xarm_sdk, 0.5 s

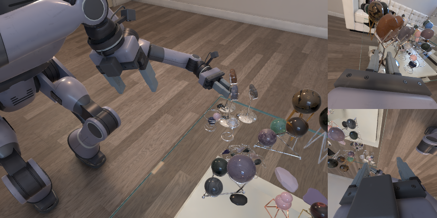R 457 107 289, 13 32 -94, -91 -34 -24, 80. L 553 492 72, 95 -26 -19, -25 -96 8, 22. Camera 787 -199 596, -48 59 -66, 80 61 -3
right.set_servo_cartesian([457.5, 107.3, 288.6, -165.6, 14.3, -65.8])
right.set_gripper_position(724)
left.set_servo_cartesian([553.1, 492.4, 72.4, 155.7, -78.2, 9.3])
left.set_gripper_position(199)

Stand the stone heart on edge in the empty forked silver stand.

right.set_servo_cartesian([457.5, 107.2, 288.7, -165.7, 14.3, -65.8])
left.set_servo_cartesian([521.9, 499.8, 79.1, 155.7, -78.3, 9.2])
